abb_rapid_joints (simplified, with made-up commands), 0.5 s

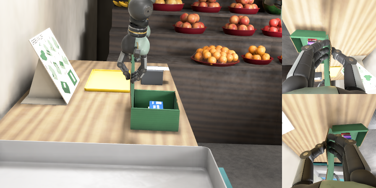R joints 110 20 -126 66 -56 32 -37, 700 -155 986, 10 21 -97, -99 2 -10, 0, tips 0 -12 144, 23 5 145, 0 5 146, -23 5 146. L joints 108 22 -120 64 -62 29 -41, 698 171 986, 10 -20 -97, 99 4 9, 0, tips 0 10 145, 23 -7 146, 0 -7 146, -23 -7 146. Torso joints 729. Base. Camera 635 1555 1309, 2 -96 -27, -100 -3 4
T_ROB_R: MoveAbsJ [110.5,19.7,-125.8,65.9,-56.1,32.2,-36.9], v10, fine, tool0;
T_ROB_R: g_MoveTo 0.0;
T_ROB_R: Set_thumb [0.0,-11.9,144.2];
T_ROB_R: Set_index [23.0,5.2,145.5];
T_ROB_R: Set_middle [0.0,4.8,146.4];
T_ROB_R: Set_ring [-23.0,5.0,145.6];
T_ROB_L: MoveAbsJ [108.0,22.3,-120.1,64.5,-62.2,29.2,-41.1], v10, fine, tool0;
T_ROB_L: g_MoveTo 0.0;
T_ROB_L: Set_thumb [0.0,9.8,144.7];
T_ROB_L: Set_index [23.0,-6.7,146.1];
T_ROB_L: Set_middle [0.0,-7.0,146.2];
T_ROB_L: Set_ring [-23.0,-7.0,146.1];
Set_torso [729.1];
Set_base [0.0,0.0,0.0];

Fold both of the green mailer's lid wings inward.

T_ROB_R: MoveAbsJ [110.4,25.9,-118.9,78.8,-59.0,18.9,-9.5], v150, fine, tool0;
T_ROB_R: Set_thumb [0.0,-3.2,140.4];
T_ROB_R: Set_index [23.0,1.8,143.9];
T_ROB_R: Set_middle [0.0,-1.2,144.1];
T_ROB_R: Set_ring [-23.0,0.6,143.9];
T_ROB_L: MoveAbsJ [108.0,28.8,-113.9,78.7,-63.4,16.2,-12.1], v150, fine, tool0;
T_ROB_L: Set_thumb [0.0,0.2,139.7];
T_ROB_L: Set_index [23.0,-0.7,143.9];
T_ROB_L: Set_middle [0.0,-2.9,144.4];
T_ROB_L: Set_ring [-23.0,-2.2,144.6];
Set_base [0.0,-0.1,0.0];
